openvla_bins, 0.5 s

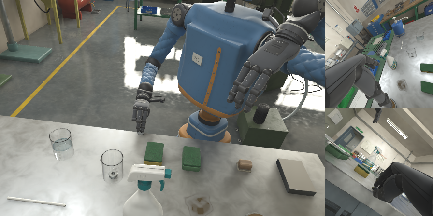R -87 85 1018, -12 98 -17, 0 -17 -99, 5, tips 17 31 124, 24 53 125, 6 53 125, -13 40 66. L 211 -37 587, -8 80 59, 76 -33 55, 96, tips 17 13 122, 29 -106 123, 6 -107 125, -18 -107 121. Camera 698, 8 -80 -59

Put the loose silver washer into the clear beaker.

128 125 125 128 128 128 0 129 134 127 129 127 127 128 127 126 128 129 125 128 128 128 128 128 128 255 128 128 128 128 128 128 128 128 128 128 128 128
